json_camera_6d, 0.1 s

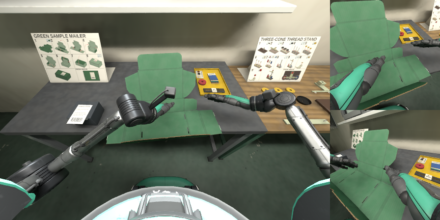R 229 15 505, -63 64 44, -36 -74 57, 28, tips 56 104 75, 26 140 101, 4 153 102, -17 141 102, -40 121 88. L 27 55 451, 55 64 54, 9 60 -80, 30, tips 56 -103 75, 27 -143 97, 4 -153 102, -18 -145 97, -39 -120 89. Base. Head 0 47. Camera 1305, 0 -60 -80
{"right": {"position": [0.229, 0.015, 0.505], "rotation": [-0.694, -0.198, -0.693, -0.355, -0.743, 0.568], "gripper": 0.028, "thumb": [0.056, 0.104, 0.075], "index": [0.026, 0.140, 0.101], "middle": [0.004, 0.153, 0.102], "ring": [-0.017, 0.141, 0.102], "little": [-0.040, 0.121, 0.088]}, "left": {"position": [0.027, 0.055, 0.451], "rotation": [0.832, -0.487, -0.268, 0.092, 0.596, -0.798], "gripper": 0.030, "thumb": [0.056, -0.103, 0.075], "index": [0.027, -0.143, 0.097], "middle": [0.004, -0.153, 0.102], "ring": [-0.018, -0.145, 0.097], "little": [-0.039, -0.120, 0.089]}, "base": [0.000, 0.000, 0.000], "head": [0.000, 0.819]}

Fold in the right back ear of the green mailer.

{"right": {"position": [0.229, 0.015, 0.505], "rotation": [-0.694, -0.196, -0.693, -0.356, -0.743, 0.567], "gripper": 0.028, "thumb": [0.056, 0.104, 0.075], "index": [0.027, 0.143, 0.097], "middle": [0.004, 0.154, 0.101], "ring": [-0.017, 0.145, 0.098], "little": [-0.040, 0.123, 0.085]}, "left": {"position": [0.027, 0.055, 0.451], "rotation": [0.832, -0.486, -0.268, 0.091, 0.596, -0.798], "gripper": 0.047, "thumb": [0.079, -0.062, 0.100], "index": [0.024, -0.126, 0.113], "middle": [0.004, -0.136, 0.116], "ring": [-0.016, -0.136, 0.106], "little": [-0.038, -0.120, 0.088]}, "base": [0.000, 0.000, 0.000], "head": [0.000, 0.818]}
